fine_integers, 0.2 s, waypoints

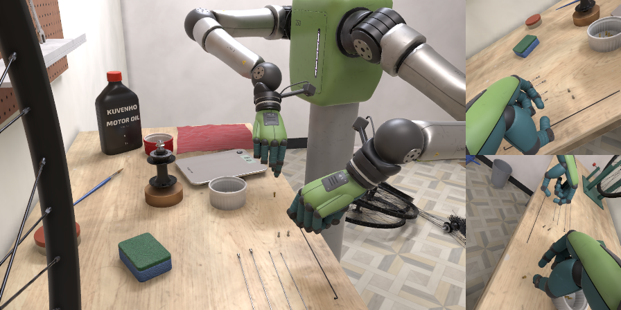R 340 273 74, 0 0 -100, 32 95 0, 5, tips 15 32 124, 16 61 125, 7 43 74, -10 41 66, -21 39 60. L 372 498 57, -4 -20 -98, -97 25 -1, 5, tips 18 -33 106, 18 -62 108, 7 -44 74, -10 -40 66, -22 -39 59. Camera 743 1043 469, -33 -86 -38, -93 36 0
34039,27266,7449,-5165,-30974,-48,487,1461,3218,12425,1581,6060,12509,675,4349,7388,-982,4056,6585,-2132,3909,5967,37230,49760,5686,18269,-23492,2013,540,1782,-3256,10595,1805,-6193,10784,665,-4398,7352,-1002,-3988,6600,-2156,-3863,5935

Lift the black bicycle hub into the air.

34015,27282,7989,-5162,-30966,-39,495,1475,3268,12425,1553,5986,12533,673,4349,7340,-984,4059,6532,-2072,3865,6001,37229,49748,6202,18251,-23495,2011,588,1786,-3255,10595,1805,-6188,10777,662,-4410,7347,-1007,-3988,6616,-2108,-3887,5885
